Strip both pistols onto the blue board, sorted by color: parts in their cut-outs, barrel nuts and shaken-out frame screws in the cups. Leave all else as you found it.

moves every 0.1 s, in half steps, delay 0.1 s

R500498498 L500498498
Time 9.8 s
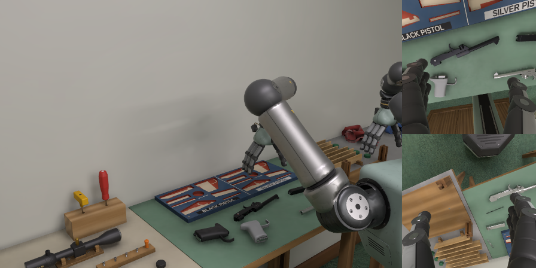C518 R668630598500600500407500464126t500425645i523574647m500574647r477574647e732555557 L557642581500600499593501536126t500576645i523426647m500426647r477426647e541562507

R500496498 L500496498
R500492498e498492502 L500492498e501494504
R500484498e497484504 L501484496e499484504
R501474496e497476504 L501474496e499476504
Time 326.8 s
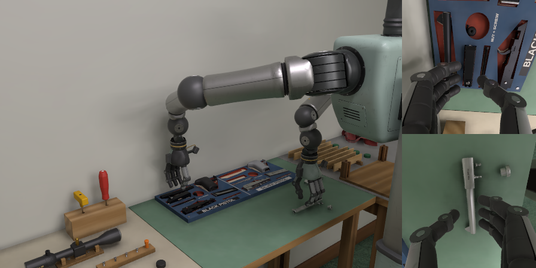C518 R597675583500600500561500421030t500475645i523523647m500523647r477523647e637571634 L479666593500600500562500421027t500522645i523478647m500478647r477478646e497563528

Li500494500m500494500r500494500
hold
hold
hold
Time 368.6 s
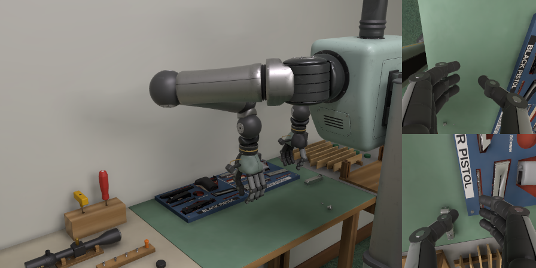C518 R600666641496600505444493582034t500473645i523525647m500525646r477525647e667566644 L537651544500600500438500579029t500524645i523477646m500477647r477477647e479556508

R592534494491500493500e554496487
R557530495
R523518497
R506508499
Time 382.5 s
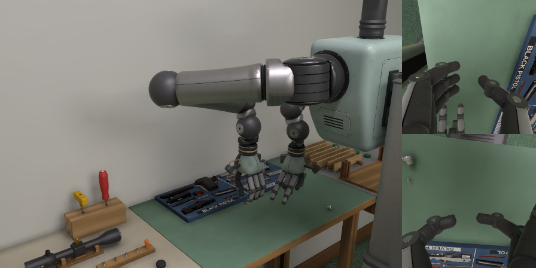C518 R582664573500600499434499425028t500472628i523603629m500518631r477602629e612563633 L537651544500600500438500579029t500524645i523477646m500477647r477477647e479556508

R502498500t500505500
Rt500504500
Rt500504500
Rt500500499m500497499 B500494493
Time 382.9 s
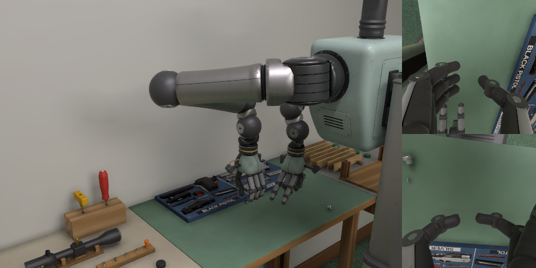C518 R582664573500600499434499425022t500478629i523603629m500517631r477602629e612563633 L537651544500600500438500579029t500524645i523477646m500477647r477477647e479556508

Rt500500499m500499500 B499480479
R506500503500500500500t500500499 B497465463
Rt500502500m500501500 B496455453
B496453451
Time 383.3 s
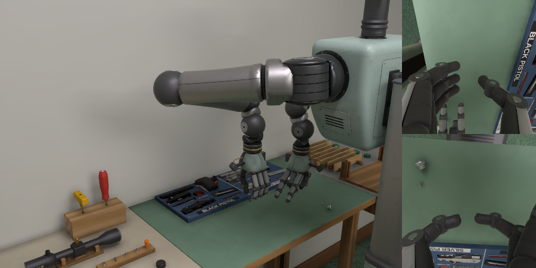C518 R591664579500600500430500429019t500479629i523603629m500516631r477602629e626562638 L544652552501600501443500582029t500524645i523477646m500477647r477477647e486556521

B497462461
B498476475
R484496484502500498500
hold
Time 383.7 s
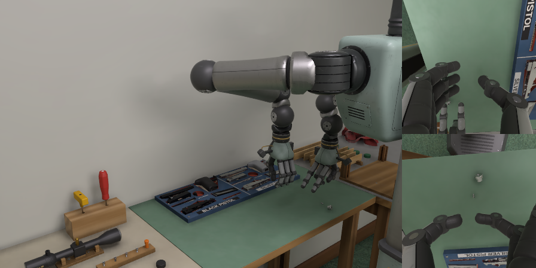C518 R617665593499600499422498438018t500481629i523603629m500517630r477602629e655563645 L567651572499600499453500588029t500524645i523477646m500477647r477477647e502556546

hold
hold
hold
hold
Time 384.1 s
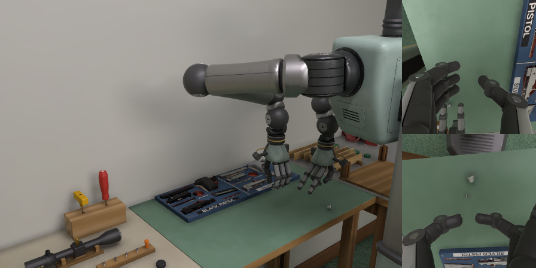C518 R613664590500600500422500438018t500481629i523603629m500517630r477602629e653563644 L563652569501600500453500588029t500524645i523477646m500477647r477477647e502556545

hold
hold
hold
hold
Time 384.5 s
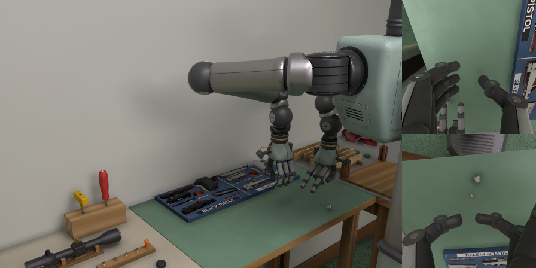C518 R616664591500600500421499438018t500481629i523603629m500517630r477602629e654563645 L566651571500600500453500588029t500524645i523477646m500477647r477477647e502556546

R502506498
R504516501
R502532500
R498546498
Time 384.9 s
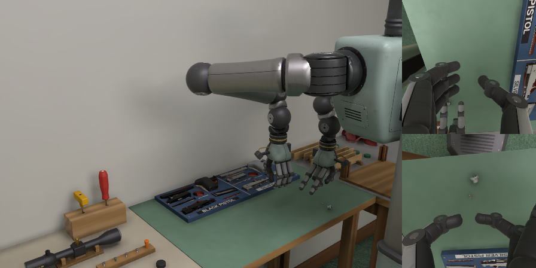C518 R615666591500600500421500438018t500481629i523603629m500517630r477602629e654564644 L565651570500600500453500588029t500524645i523477646m500477647r477477647e502556545

R497554496
R499552496
R500538498
R502522498500500500500
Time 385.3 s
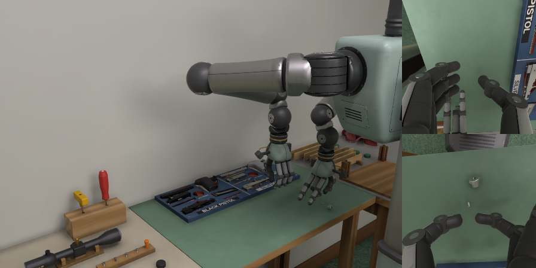C518 R614677591500600500421500438018t500481629i523603629m500517630r477602629e654572642 L565651570500600500453500588029t500524645i523477646m500477647r477477647e502556545

R502508498
hold
hold
hold
hold
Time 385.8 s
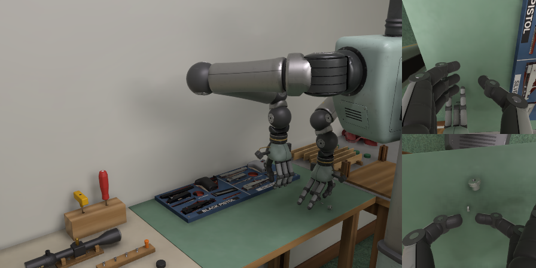C518 R614680590500600500421500438018t500481629i523603629m500517630r477602629e654574641 L565651570500600500453500588029t500524645i523477646m500477647r477477647e502556545

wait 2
R504500499
R504504497500498500500
R505506493500496500500
R503506490
R503506492500498500500
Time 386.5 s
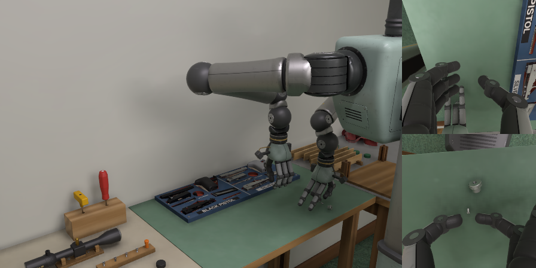C518 R614681590500600500423500437018t500481629i523603629m500517630r477602629e654574641 L565651570500600500453500588029t500524645i523477646m500477647r477477647e502556545

R503508496
R502508498
R502508498
R502508498
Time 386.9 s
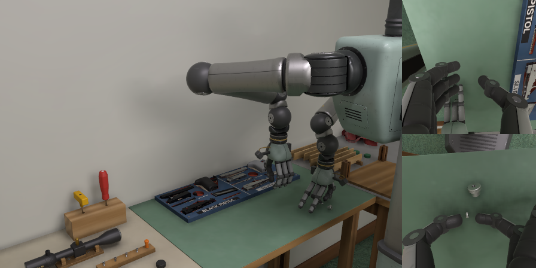C518 R614683589500600500423500436018t500481629i523603629m500517630r477602629e653576640 L565651570500600500453500588029t500524645i523477646m500477647r477477647e502556545

R502510498
R502510498
R502508498
R502508500e496500497
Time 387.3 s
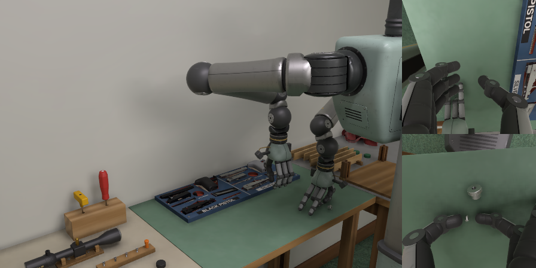C518 R614685589500600500423500436018t500481629i523603629m500517630r477602629e653577640 L565651570500600500453500588029t500524645i523477646m500477647r477477647e502556545

R502498500e502500500
R504498501i500499501e504502501
Ri500499500
hold
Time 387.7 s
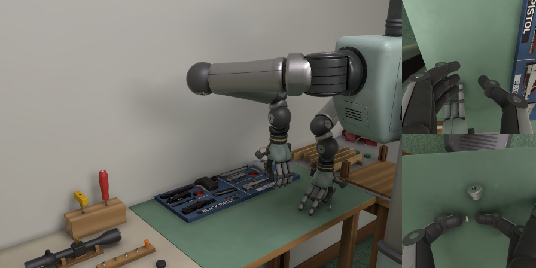C518 R614685589500600500423500436018t500481629i523603629m500517630r477603629e654577640 L565651570500600500453500588029t500524645i523477646m500477647r477477647e502556545

Ri500501499m500500501
Ri500498502
hold
Ri500499500
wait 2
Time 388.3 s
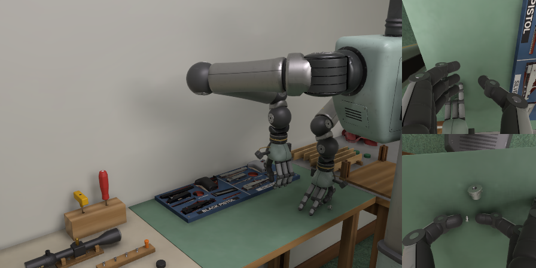C518 R614685589500600499423500436018t500481629i523601631m500517631r477603629e654577640 L565651570500600500453500588029t500524645i523477646m500477647r477477647e502556545

R504502501t500502500i500503497m500498500
Rt500505500m500495500
Ri500503497
R502502498t500504500m500495500
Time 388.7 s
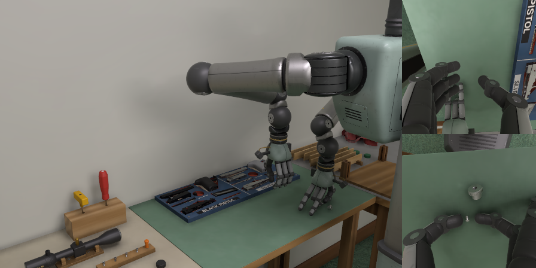C518 R614685589500600499423499436015t500482629i523600631m500515630r477603629e654577640 L565651570500600500453500588029t500524645i523477646m500477647r477477647e502556545

R502502498t500504500m500495500
Rm500495500
Rt500503500m500495500
Rt500504500m500495500
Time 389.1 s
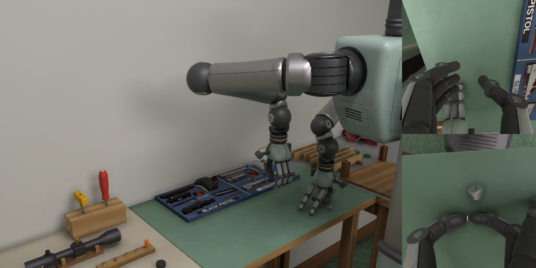C518 R614685589500600499423500436005t500487629i523600631m500510630r477603629e654577640 L565651570500600500453500588029t500524645i523477646m500477647r477477647e502556545

hold
Rt500504500
Rt500499500m500499500
Rt500501499i500501499m500496498r500497502
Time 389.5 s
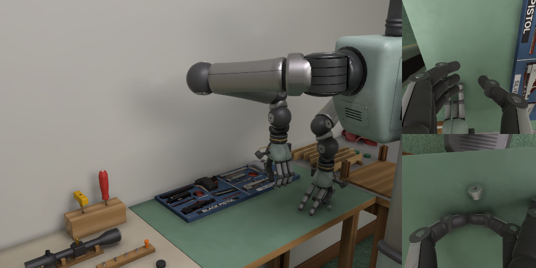C518 R614685589500600499423500436000t500490629i523600631m500506630r477603629e654577640 L565651570500600500453500588029t500524645i523477646m500477647r477477647e502556545

Rt500501498i500497503m500495497r500494505
R502496500t500503498i500495504m500495497r500494505
R502492500i500493505r500494505
R502486498i500493505r500494505
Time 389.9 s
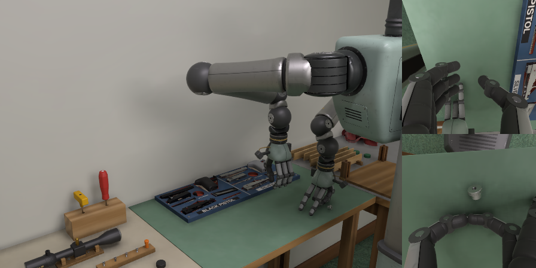C518 R614685589500600499423499436000t500489628i523599632m500505630r477599632e654577640 L565651570500600500453500588029t500524645i523477646m500477647r477477647e502556545

R502480498i500494505r500494505
R502474498i500493504r500493505
R502474498i500493504
R502484500i500496502r500498501
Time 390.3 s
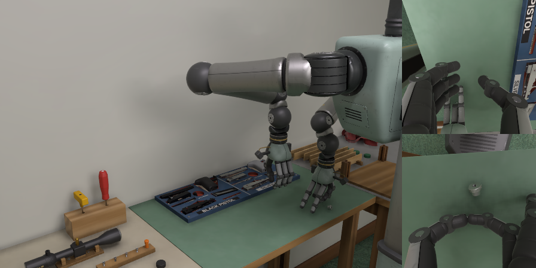C518 R614681589500600500423500436000t500489629i523592638m500505630r477593637e654575641 L565651570500600500453500588029t500524645i523477646m500477647r477477647e502556545

Ri500495503r500498501
Ri500495503r500497502
hold
hold
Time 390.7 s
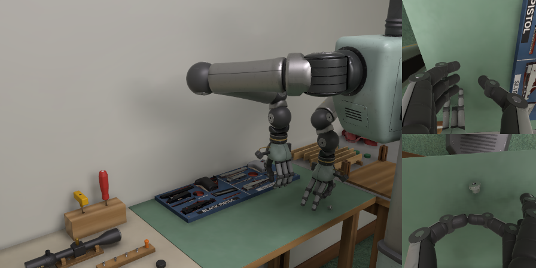C518 R614679589500600500423500436000t500489629i523585642m500505630r477589640e654574641 L565651570500600500453500588029t500524645i523477646m500477647r477477647e502556545

hold
R503500496
R501500496
hold
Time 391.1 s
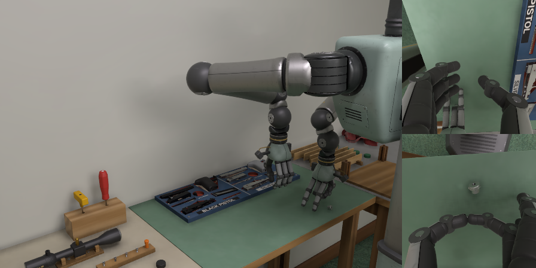C518 R614679589500600500423500436000t500489629i523582643m500505630r477586641e654574641 L565651570500600500453500588029t500524645i523477646m500477647r477477647e502556545

hold
R502498498
R502490498
R502478500
R493462509502504500500
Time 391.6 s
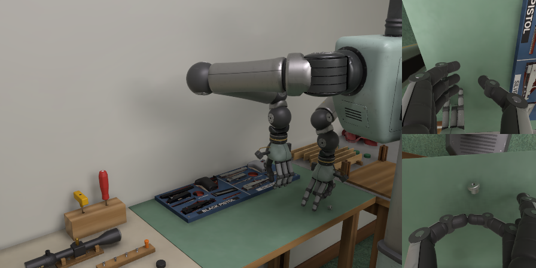C518 R614678589500600500423500436000t500489629i523582643m500505630r477586642e653573641 L565651570500600500453500588029t500524645i523477646m500477647r477477647e502556545

R481448522502510502500
R455450549501524504500
R429460577501540506500e506460513
R413474593501548508500
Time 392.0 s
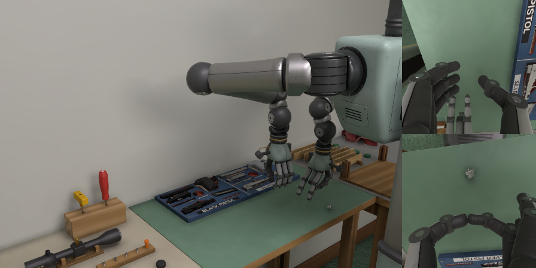C518 R611670592499600500420500441000t500489629i523582643m500505630r477586642e654567643 L565651570500600500453500588029t500524645i523477646m500477647r477477647e502556545

R406484599501550508500
R406492599501552510500
R407500597501552510500
R406508599501550510500e468506484
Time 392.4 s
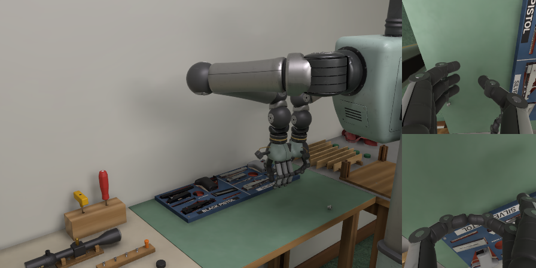C518 R591665613494600502404495473000t500489629i523582643m500505630r477586642e653564644 L565651570500600500453500588029t500524645i523477646m500477647r477477647e502556545

R409514597498550512500e457512476
R411520595498548512500
R416528590498546512500
R432538572499538510500
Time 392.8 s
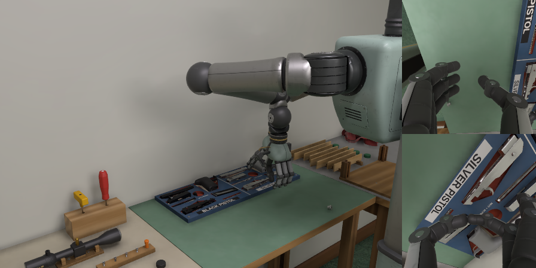C518 R567668638488599505402487516000t500489629i523582643m500505630r477586642e643566638 L565651570500600500453500588029t500524645i523477646m500477647r477477647e502556545

R451546552499528508500
R474540527501516504500
R493526509
R502510500
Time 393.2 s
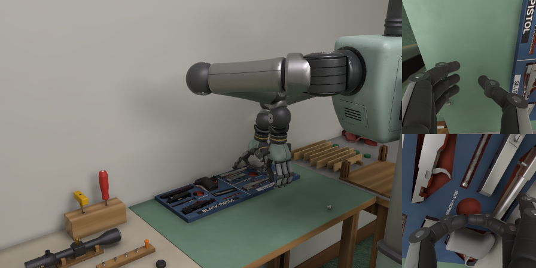C518 R555677651485599506409483537000t500489629i523582643m500505630r477586642e631573628 L565651570500600500453500588029t500524645i523477646m500477647r477477647e502556545

hold
R504500497
hold
hold
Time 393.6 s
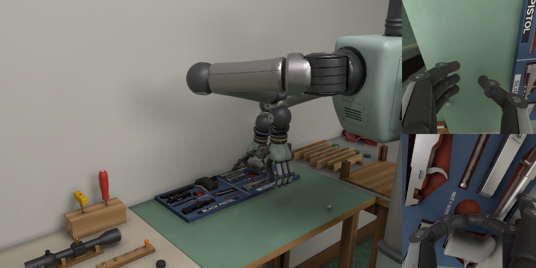C518 R555679651484598507409483537000t500489629i523582643m500505630r477586642e630574627 L565651570500600500453500588029t500524645i523477646m500477647r477477647e502556546

hold
hold
R506496499
hold
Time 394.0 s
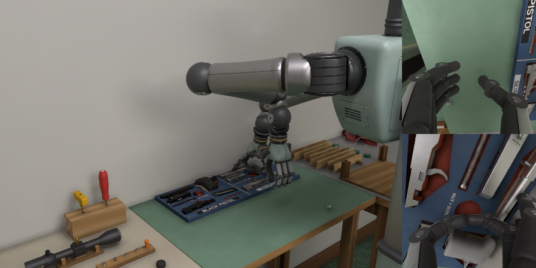C518 R555679651484598507409483537000t500489629i523582643m500505630r477586642e630575626 L565651570500600500453500588029t500524645i523477646m500477647r477477647e502556545

hold
R504498497
hold
R502498498
R500500498
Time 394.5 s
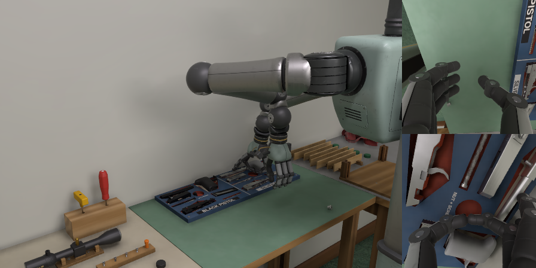C518 R555679651484598507409483537000t500489629i523582643m500505630r477586642e631574627 L565651570500600500453500588029t500524645i523477646m500477647r477477647e502556545

R498502498
R498502498
R498502498
R500504500
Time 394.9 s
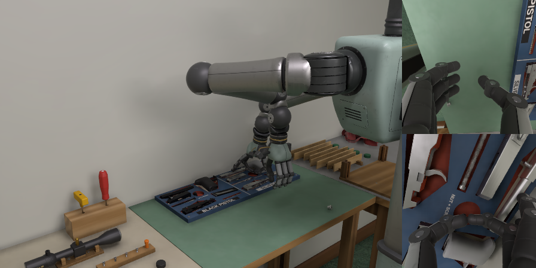C518 R554679651484598507409483537000t500489629i523582643m500505630r477586642e629575625 L565651570500600500453500588029t500524645i523477646m500477647r477477647e502556545

R502506498
R504496499
R506494499
hold
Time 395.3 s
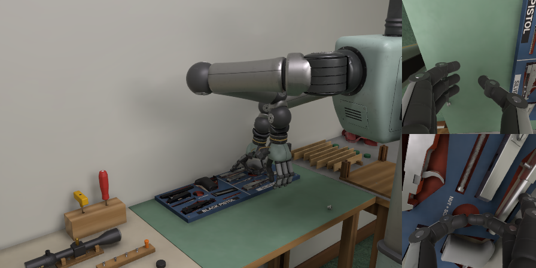C518 R554680651484598507409482537000t500489629i523584642m500505630r477586642e629575625 L565651570500600500453500588029t500524645i523477646m500477647r477477647e502556546

hold
hold
hold
R504496501t500502499i500499500m500497499
R504494501t500501500i500499500m500499500
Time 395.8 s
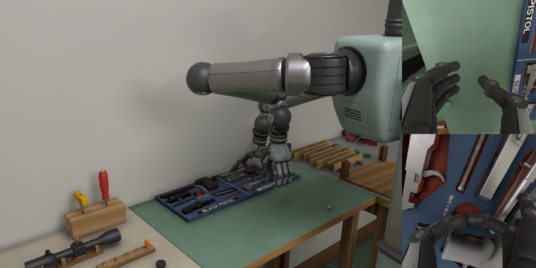C518 R554680651484598507409482537000t500489629i523583643m500505630r477586642e629575625 L565651570500600500453500588029t500524645i523477646m500477647r477477647e502556545

R506494501t500499500i500501500m500501500
Ri500501500
R504494499t500498500m500502500
R504490497t500495500i500509494m500507500r500508495
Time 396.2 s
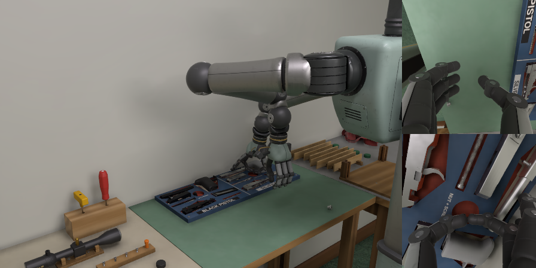C518 R554679652484598507409483537000t500489629i523584643m500506630r477586642e629575625 L565651570500600500453500588029t500524645i523477646m500477647r477477647e502556545

R504482499t500493500i500512492m500509500r500510493
R504474499t500495500i500513491
R504462499t500498500i500511492r500507494
R502456500i500508493r500508494
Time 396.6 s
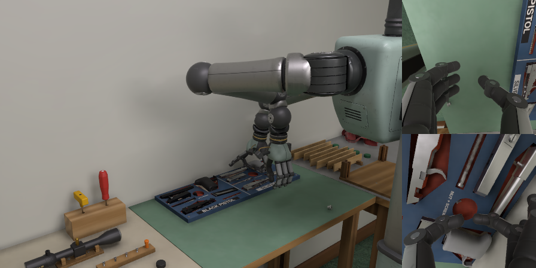C518 R554675651484598507409483537013t500483629i523595635m500514630r477592638e630573627 L565651570500600500453500588029t500524645i523477646m500477647r477477647e502556545

R502464500i500506495r500509493
R504478501r500510491
R502488500r500510491
hold
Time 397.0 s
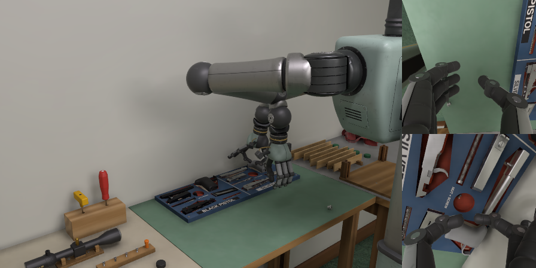C518 R554669651484598507409483537014t500483629i523602629m500515630r477594636e632570630 L565651570500600500453500588029t500524645i523477646m500477647r477477647e502556545

R502496500500500502500r500514488
Rr500516486
R500496502r500516485
hold
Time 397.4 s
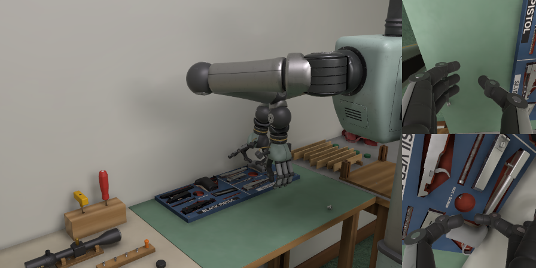C518 R555669651484599507408483536014t500483629i523602629m500515630r477597634e633569630 L565651570500600500453500588029t500524645i523477646m500477647r477477647e502556545

Rr500514486
R499494504r500517482 L504500501
R514490502500502500500r500516483 L516504502e509494521
R534484500500502498500r500516482 L538510505500498500500e525488552
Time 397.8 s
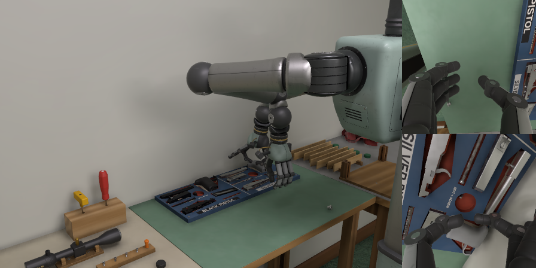C518 R555669651485599506408483536014t500483629i523602629m500515630r477599632e633569630 L566651570500600500453500588029t500524645i523477646m500477647r477477647e502556546

R575476498499500496500r500513485 L573522514500496500500e554486596
R612468489495500491500r500506493 L605532518500494502500e581514620
R633460485493500489500r500496504 L624536520500492502500e603538619
R635458484494500487500r500493507e595470547 L631538519500492500500e619528608
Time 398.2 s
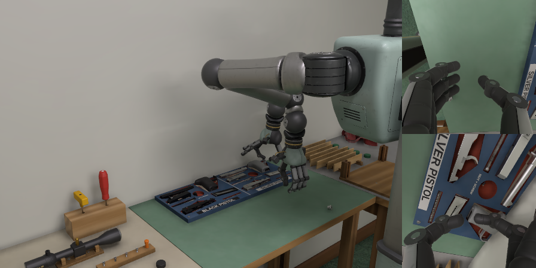C518 R572663649489599505408488537014t500483629i523602629m500515630r477610622e647567640 L582657573500600500450500587029t500524645i523477646m500477647r477477647e514555565

R632460481494500487500r500494506e588450540 L629540517502494500500e627528595
R621462482494500487500e575436530 L623540516502494500500e624538573
R591474484495500489500e550450519 L603544514500494498500
R554484489497500494500e531480508 L577546512500496498500
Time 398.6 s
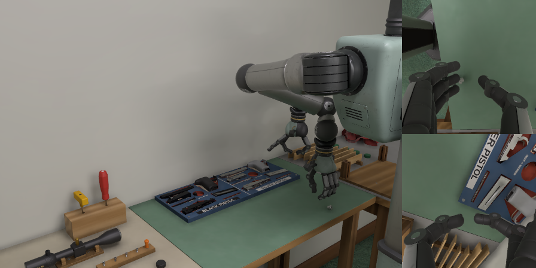C518 R600655646497600501407497537014t500483629i523602629m500515630r477600631e667557649 L610666578500600500445500584029t500524645i523477646m500477647r477477647e541563585

R523494493e510496503 L540536505
R506498497e500500500 L512522500
L498510498
R498498498500500498500
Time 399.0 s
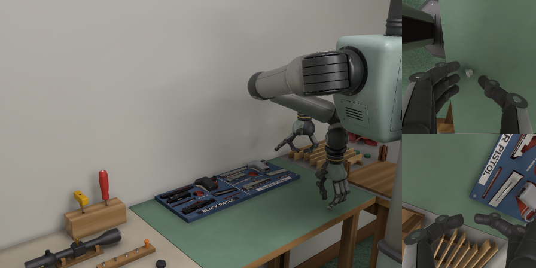C518 R605654645499600500407499537014t500483629i523602629m500515630r477600632e672554650 L617673579500600500444500583029t500524645i523477646m500477647r477477647e552570588

hold
hold
hold
hold
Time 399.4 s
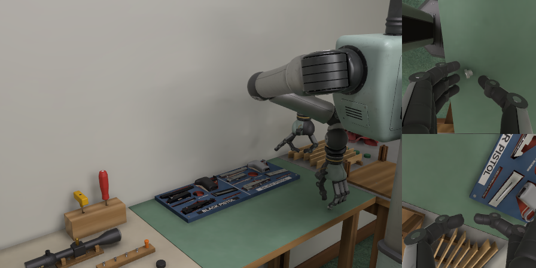C518 R605654645500600500407500537014t500483629i523602629m500515630r477600632e671554650 L617673579500600500444500583029t500524645i523477646m500477647r477477647e552571588

R498498498 L498498498500498500500
R496498497
hold
hold
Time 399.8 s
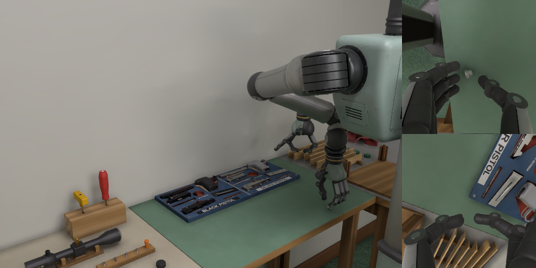C518 R604654645500600500407500537014t500483629i523602629m500515630r477600632e671554650 L617673579500600500444500583029t500524645i523477646m500477647r477477647e552570588

hold
L500488498
L500480498500494500500
L500486498500472500500
L500498498500454500500
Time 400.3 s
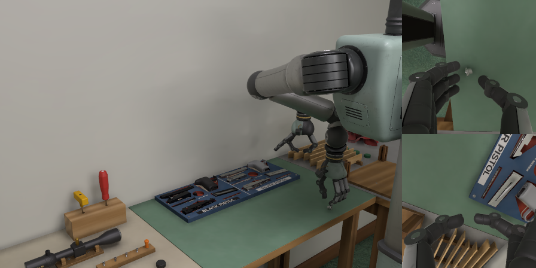C518 R604654645500600500407500537014t500483629i523602629m500515630r477600632e671554650 L617671579500600500442500582029t500524645i523477646m500477647r477477647e551569588

L500508498500464500500
L500516498500484500500
L500512498
hold
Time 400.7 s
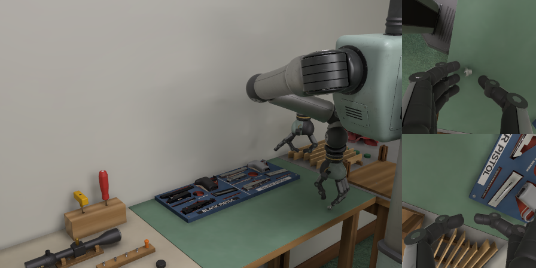C518 R604654645500600500407500537014t500483629i523602629m500515630r477600632e671554650 L617673579500600500425501566029t500524645i523477646m500477647r477477647e551572587

L500500498502500500500
hold
hold
hold
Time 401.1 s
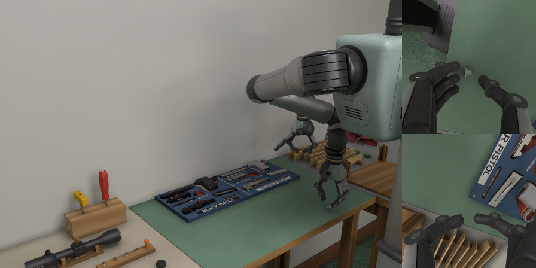C518 R604654645500600500407500537014t500483629i523602629m500515630r477600632e671554650 L617673579500600500424500565029t500524645i523477646m500477647r477477647e551573587

L500500498
L500504498
L500506498
L500506498
L500508498
